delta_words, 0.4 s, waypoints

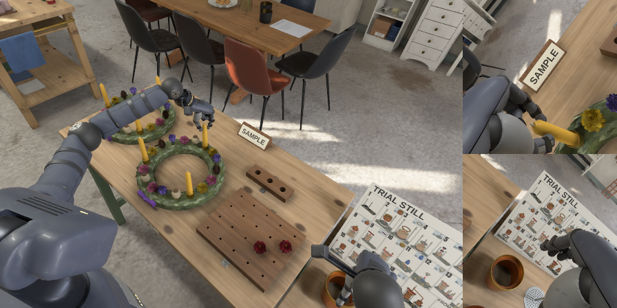R 297 653 225, 0 100 0, 65 0 76, 96, tips 15 -12 123, 21 106 124, 4 106 125, -13 107 122, -28 104 102. L -75 744 827, 0 100 0, -90 0 -43, 7, tips 15 -31 124, 16 -60 125, 7 -45 63, -10 -43 56, -22 -41 51. Base. Camera 869, 3 73 68, 100 -4 0

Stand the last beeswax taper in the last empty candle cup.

R right 0 L up 40 near 1 open 8t500506500i499493500m500501502r500501502l500501501 B500500500
